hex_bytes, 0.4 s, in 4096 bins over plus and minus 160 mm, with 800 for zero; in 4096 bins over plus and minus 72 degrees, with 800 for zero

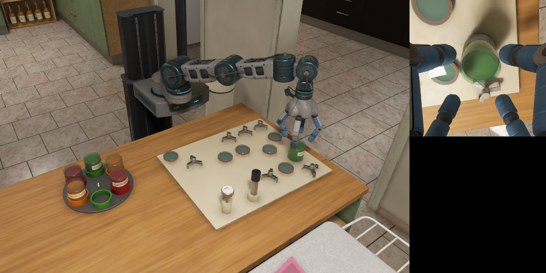R 348 729 1026, 4 100 -5, 91 -5 -41, 72, tips 0 -45 157, 46 0 158, 0 45 157, -45 0 157. Base. Camera 847, 0 58 81, 100 0 0

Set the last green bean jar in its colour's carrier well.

82C83081B7FE8037F78D8800800800800800800800800800800800800800800800
